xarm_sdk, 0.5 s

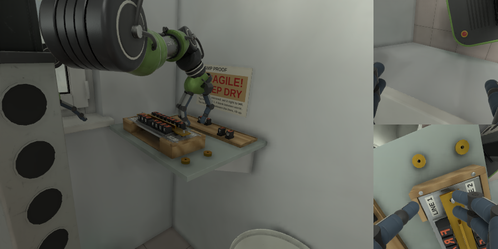R 309 -234 109, -3 3 -100, -77 64 4, 43, tips 0 -31 146, 12 30 147, -12 29 146. L 153 193 52, 32 -11 -94, -88 32 -34, 126, tips 0 75 145, 12 -74 147, -12 -74 147. Base. Camera -312 -472 309, 87 37 -31, 41 -91 4
right.set_servo_cartesian([308.6, -234.2, 109.5, 177.7, 0.5, -129.6])
right.set_gripper_position(289)
right.move_thumb(0.0, -30.6, 145.5)
right.move_index(11.5, 29.5, 146.6)
right.move_middle(-11.5, 29.3, 146.4)
left.set_servo_cartesian([152.8, 192.6, 52.1, -159.9, 0.3, -110.1])
left.set_gripper_position(850)
left.move_thumb(0.0, 75.2, 145.4)
left.move_index(11.5, -74.1, 146.5)
left.move_middle(-11.5, -74.1, 146.5)
base.move(0.0, 0.0, 0.0)

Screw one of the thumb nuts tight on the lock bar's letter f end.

right.set_servo_cartesian([290.9, -293.2, 52.8, 178.4, -0.2, -134.9])
right.set_gripper_position(292)
right.move_thumb(0.0, -30.6, 145.8)
right.move_index(11.5, 29.3, 146.5)
right.move_middle(-11.5, 29.4, 146.5)
left.set_servo_cartesian([152.6, 192.9, 52.1, -160.0, 0.3, -110.1])
base.move(0.0, 0.1, 0.0)
